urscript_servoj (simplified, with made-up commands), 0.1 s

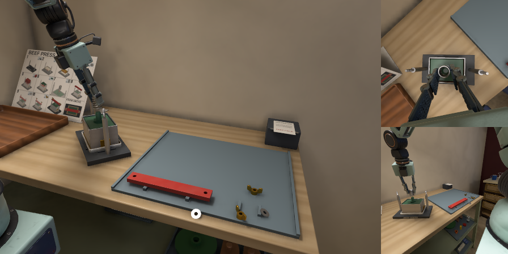R joints -23 19 -8 104 -17 45 -121, 556 76 183, 29 -18 -94, -55 -84 0, 30. Torso joints 361. Base. Camera -173 -371 440, 90 15 -40, 18 -98 5
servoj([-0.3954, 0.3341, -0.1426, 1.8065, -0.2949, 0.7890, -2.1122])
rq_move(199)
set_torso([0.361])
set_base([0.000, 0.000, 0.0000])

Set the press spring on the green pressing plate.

servoj([-0.3971, 0.3406, -0.1434, 1.8168, -0.2995, 0.7736, -2.1037])
rq_move(206)
